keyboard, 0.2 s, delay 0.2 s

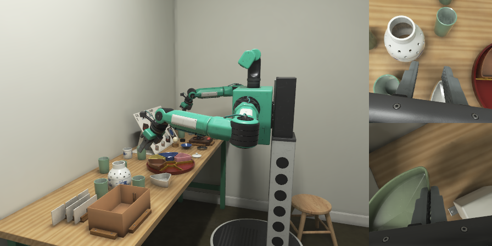R -25 387 2253, -40 87 29, 59 -1 81, 3. L -195 369 1236, -53 79 31, 50 0 86, 36. Base. Camera 559, 0 20 98, 100 1 0

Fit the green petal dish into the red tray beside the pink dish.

R> d15 f2 s47 q8 x3
